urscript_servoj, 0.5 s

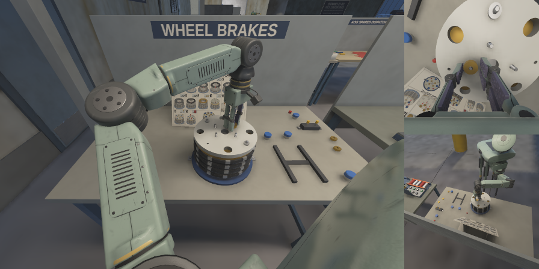R joints 4 115 80 88 65 100 79, 539 -408 179, 0 0 -100, -8 100 0, 35. Torso joints 618. Base. Head -34 40. Camera 226 -48 507, 63 -43 -64, -56 -83 0
servoj([0.0648, 2.0122, 1.3895, 1.5358, 1.1299, 1.7529, 1.3772])
rq_move(180)
set_torso([0.618])
set_base([0.000, 0.000, 0.0000])
set_head([-0.5991, 0.6987])

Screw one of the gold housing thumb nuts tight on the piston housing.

servoj([0.0540, 2.0297, 1.3992, 1.5451, 1.1123, 1.7359, 0.2704])
set_head([-0.5979, 0.6987])
